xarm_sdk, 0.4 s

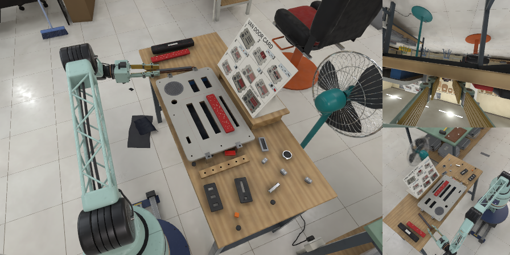R 914 -379 21, -23 -97 -8, 97 -23 0, 44. Base. Camera -218 -177 1036, 53 -21 -82, -36 -93 0
arm.set_servo_cartesian([914.3, -379.3, 21.4, 180.0, 85.7, 76.9])
arm.set_gripper_position(213)
base.move(0.0, 0.0, 0.0)

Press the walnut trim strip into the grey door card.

arm.set_servo_cartesian([914.3, -379.3, 20.1, 179.7, 85.6, 76.7])
arm.set_gripper_position(49)
base.move(0.1, 0.0, 0.0)
